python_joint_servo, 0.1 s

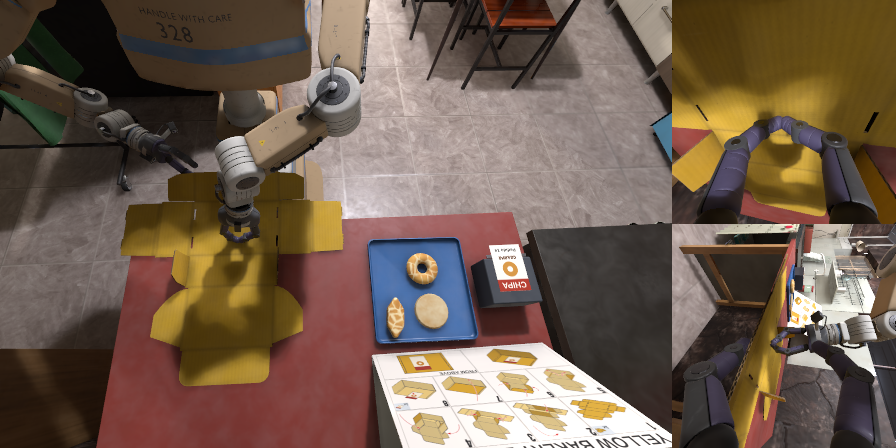R joints 25 58 -99 119 30 8 29, 265 -98 76, 49 85 -17, 9 15 99, 71, tips 0 -46 146, 0 41 147. L joints 79 0 -99 68 -63 -11 65, 436 13 20, 15 -20 -97, 4 98 -20, 0, tips 0 3 143, 0 -6 146. Torso joints 568. Base. Camera 713 211 800, -37 6 -93, 5 100 5
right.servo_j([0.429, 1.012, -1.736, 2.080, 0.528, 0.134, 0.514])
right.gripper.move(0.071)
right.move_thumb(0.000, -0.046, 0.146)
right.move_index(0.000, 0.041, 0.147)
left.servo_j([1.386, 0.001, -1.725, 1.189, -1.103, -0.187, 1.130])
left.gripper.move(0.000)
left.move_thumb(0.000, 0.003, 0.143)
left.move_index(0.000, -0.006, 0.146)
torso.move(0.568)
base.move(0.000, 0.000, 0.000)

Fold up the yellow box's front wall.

right.servo_j([0.616, 1.059, -1.724, 2.160, 0.371, 0.021, 0.635])
right.gripper.move(0.056)
right.move_thumb(0.000, -0.039, 0.146)
left.servo_j([1.371, -0.006, -1.737, 1.171, -1.093, -0.187, 1.120])
left.move_thumb(0.000, -0.015, 0.132)
left.move_index(0.000, 0.029, 0.122)
